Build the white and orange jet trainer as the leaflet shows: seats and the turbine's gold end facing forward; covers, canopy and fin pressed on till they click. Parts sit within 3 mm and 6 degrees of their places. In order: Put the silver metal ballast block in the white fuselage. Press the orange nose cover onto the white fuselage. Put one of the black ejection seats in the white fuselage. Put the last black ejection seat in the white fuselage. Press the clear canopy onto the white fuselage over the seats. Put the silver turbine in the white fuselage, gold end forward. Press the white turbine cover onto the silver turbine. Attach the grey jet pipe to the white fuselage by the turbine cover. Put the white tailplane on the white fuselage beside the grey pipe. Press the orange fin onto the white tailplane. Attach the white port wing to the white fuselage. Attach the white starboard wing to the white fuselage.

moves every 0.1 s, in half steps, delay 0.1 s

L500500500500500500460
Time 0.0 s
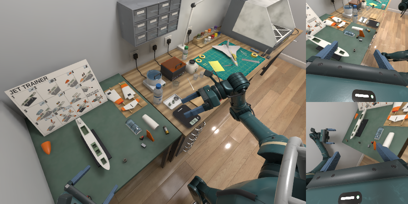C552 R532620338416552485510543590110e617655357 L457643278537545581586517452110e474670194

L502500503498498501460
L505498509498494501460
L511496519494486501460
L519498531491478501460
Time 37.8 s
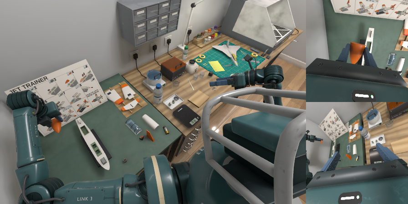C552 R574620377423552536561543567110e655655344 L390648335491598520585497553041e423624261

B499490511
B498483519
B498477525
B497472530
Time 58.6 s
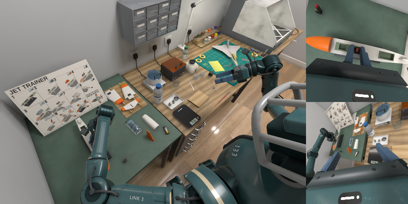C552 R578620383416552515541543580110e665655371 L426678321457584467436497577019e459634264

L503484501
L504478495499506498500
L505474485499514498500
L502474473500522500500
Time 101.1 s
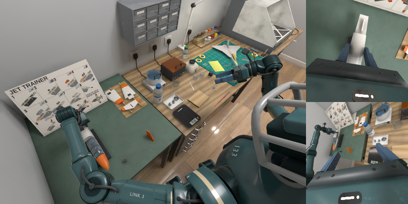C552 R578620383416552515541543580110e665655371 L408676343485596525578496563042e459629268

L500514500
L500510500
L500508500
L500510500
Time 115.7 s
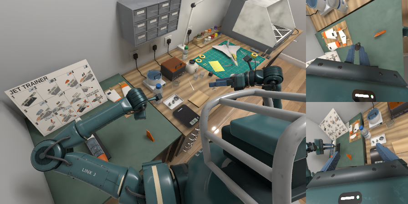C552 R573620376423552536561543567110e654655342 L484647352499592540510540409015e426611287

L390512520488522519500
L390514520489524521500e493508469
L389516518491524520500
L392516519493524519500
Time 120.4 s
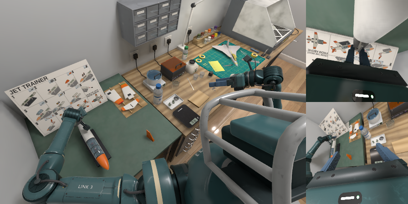C552 R573620376423552536561543567110e654655342 L390683366463580547423501437015e422625267

L501502502494500494500
L501502502496500498500
hold
hold
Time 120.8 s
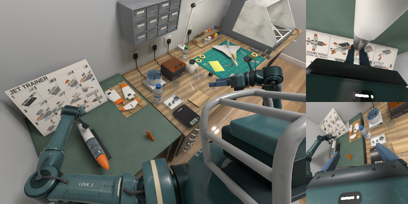C552 R573620376423552536561543567110e654655342 L390683366466584543423501437015e422625269

hold
hold
L501500502500500500510
L501502502500500500509
L500500500
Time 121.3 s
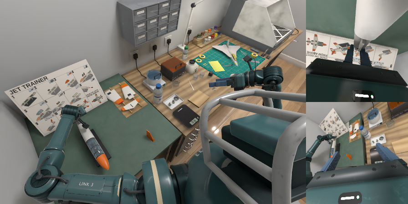C552 R573620376423552536561543567110e654655342 L391683366466584543423501437024e422625269

L499500498
L498500501
L494500506499500498500
L491502508
L494502509499500498500
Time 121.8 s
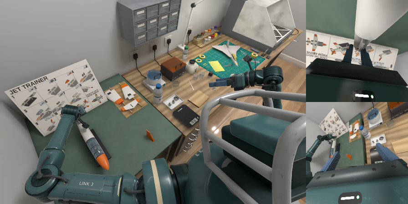C552 R573620376423552536561543567110e654655342 L390684367466584543423501437024e422625270

L497500507
hold
hold
L499500498500500500476
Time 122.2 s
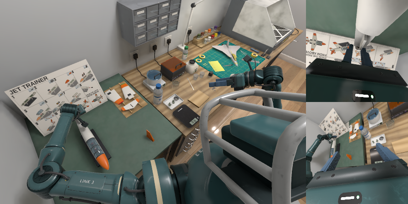C552 R573620376423552536561543567110e654655342 L389684368467585542423502437024e422625272

hold
hold
hold
hold
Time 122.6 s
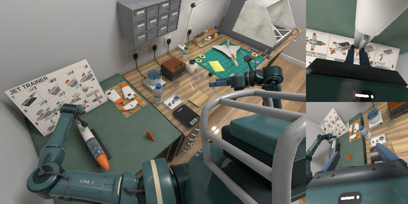C552 R573620376423552536561543567110e654655342 L389684368467585542423502437015e422625272

L498498501505500504500
L500498500509500506500
L502496499510500508500
L502496499509500506500
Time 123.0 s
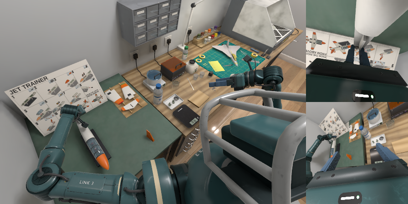C552 R573620376423552536561543567110e654655342 L389683368465582545423502437015e422625270

L503498498
L504500495
L506500494
L506500494
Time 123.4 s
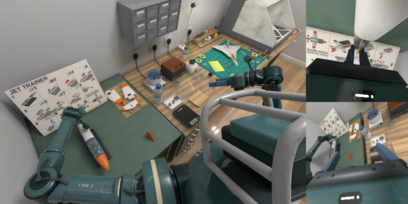C552 R573620376423552536561543567110e654655342 L390683367463580548423502437015e422625268

L502500496
hold
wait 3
L500500500
L500500500500500500515
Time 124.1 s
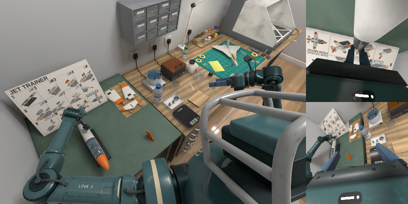C552 R573620376423552536561543567110e654655342 L390683366463580548423502437015e422626267

hold
hold
hold
hold
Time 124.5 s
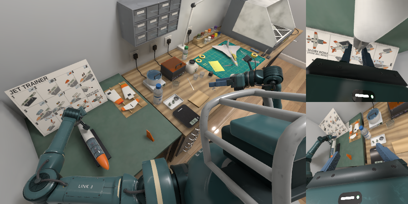C552 R573620376423552536561543567110e654655342 L390683366463580548423502437030e422626267

L500492500
L503484498500498500500
L512472500500492500500
L521464504500486500500
L535462512497480499500
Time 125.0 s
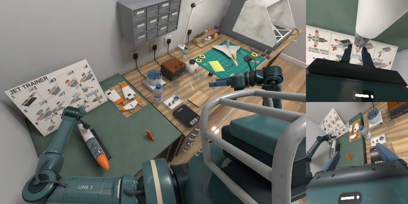C552 R573620376423552536561543567110e654655342 L391680366462580547424502435030e422625266

L547464516497472499519
L556470522497466499500
L559478525498464497500
L563484527498464497500e514482573
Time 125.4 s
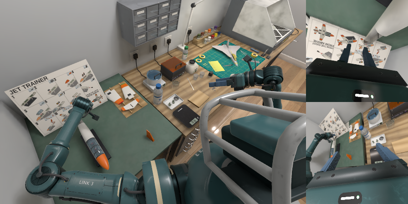C552 R573620376423553536561543567110e654655343 L401672369454580538438501421041e422624273

L566490528498462497500
L566494528499462498500
L568500527499464498500
L568502527498464497500
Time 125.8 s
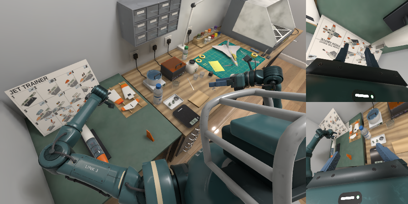C552 R573620376423552536561543567110e654655342 L414670375448582523462502408049e426621289

L568504527498462497500
L568508527498462497500
L568512527498464497500
L568516527501464497500
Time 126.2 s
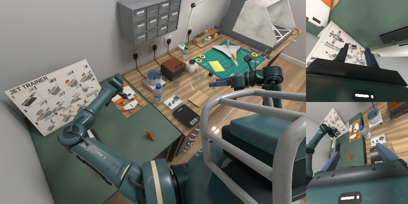C552 R573620376423553536561543567110e654655342 L429671381445584507489501401049e434620306

L568520524501464497500
L567522525501464497500
L564528524501464497500
L561536524501464497500
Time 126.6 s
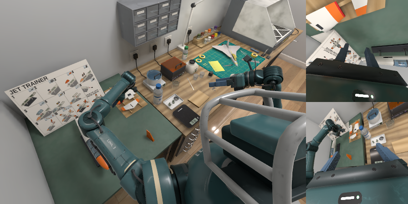C552 R573620376423553536561543567110e654655342 L443675386448585492516501401049e445622320

L557542521501464497500
L548542518501468497500
L538538512501474497500
L524530509501480497500
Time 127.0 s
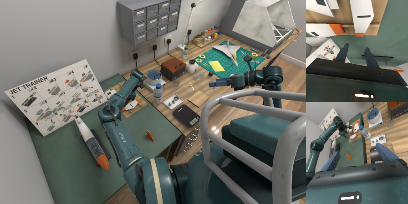C552 R573620376423553536561543567110e654655342 L455683391453586479541500409049e459628331

L513520506502488499500
L507512503502494499500
hold
hold
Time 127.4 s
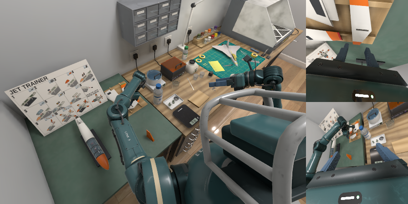C552 R573620376423553536561543567110e654655342 L459688392457587475550500414049e464631333

hold
hold
L497512499
L495526499
L492534498501498502500
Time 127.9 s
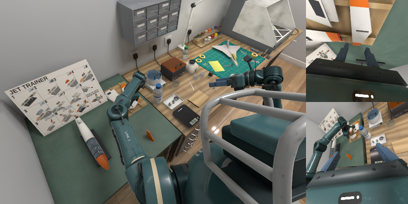C552 R573620376423552536561543567110e654655342 L459690392457587475550500414049e464631333

L491536496
L492528495
L492518495
hold
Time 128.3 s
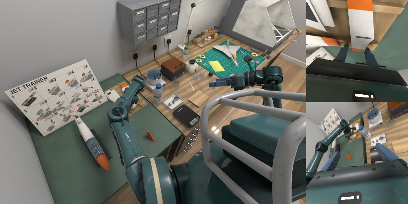C552 R573620376423553536561543567110e654655342 L457696391457587475551501414049e464635333

L500502500
L500500500502500499472
hold
L500500500
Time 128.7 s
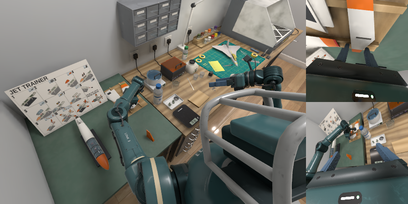C552 R573620376423552536561543567110e654655342 L457697391457587476551501414041e463635333

hold
hold
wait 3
L500494500
L499486498
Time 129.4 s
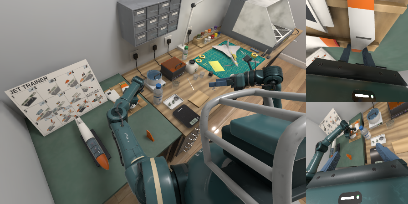C552 R573620376423552536561543567110e654655342 L457697391457587476551501414035e463635332

L492470495
L485456490499500498500
L469442484
L455434476501500497500
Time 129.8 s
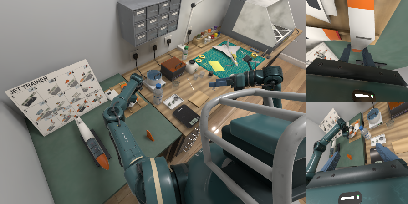C552 R573620376423552536561543567110e654655342 L454689390458587476551501414035e460632331

L440436466501500495500
L428442459
L421450454500500496500
L418458454500500496500
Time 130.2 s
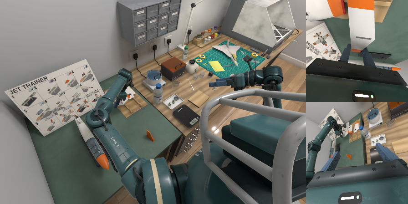C552 R573620376423552536561543567110e654655342 L441676382460588477551500414035e448625323

L415466453500500496500
L413474452500500496500
L411480449
L409486450501500497500
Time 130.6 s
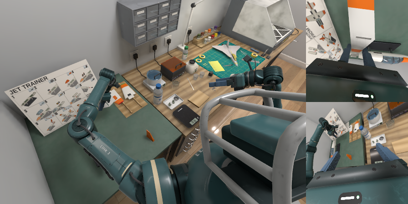C552 R573620376423552536561543567110e654655342 L423669372463590477551499414035e438622311

L409492450500500496500
L409498450501500495500
L411508449
L414516451501500497500
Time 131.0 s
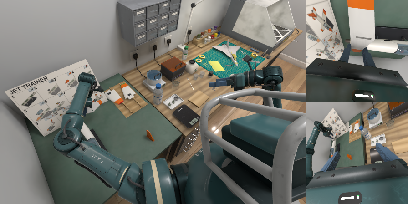C552 R573620376423552536561543567110e654655342 L403668361466591478551498414035e431621300

L425524457501500497500
L437528466501500497500
L457526475
L475518485
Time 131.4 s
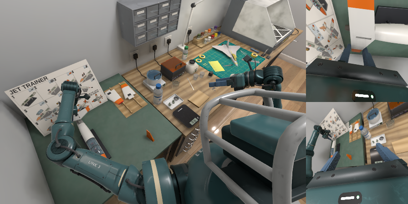C552 R573620376423552536561543567110e654655342 L388674353468592478551497414035e427623293

L490508495
hold
L500500500
hold
L500500500
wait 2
L500504500502500499500
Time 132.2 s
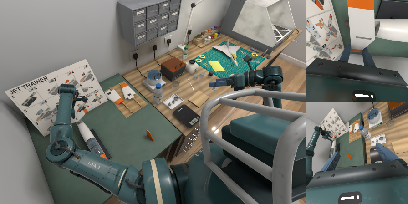C552 R573620376423552536561543567110e654655342 L386675351467592478550497414035e427624292

L502510499503500498500
L501512497503498498500
L501512497503498498500
L502510499
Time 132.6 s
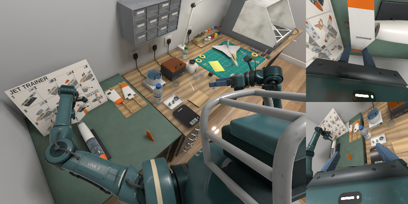C552 R573620376423552536561543567110e654655342 L386677351468593479551498414035e427624291

L500508500
L500506500
L500504500
L502502499
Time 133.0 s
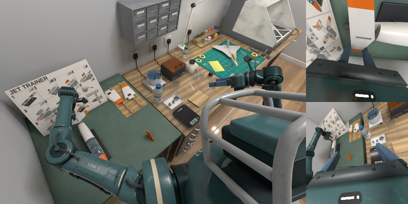C552 R573620376423552536561543567110e654655342 L386679351469593480551498414035e426625290

L504502500
L506502499
L504502500
L504500500
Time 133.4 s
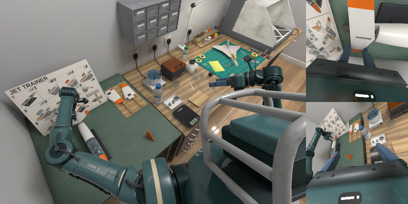C552 R573620376423553536561543567110e654655342 L387679351469593480551498414035e426625290

hold
L503500501499500505500
L503498501496500512500
L501498502495502515500
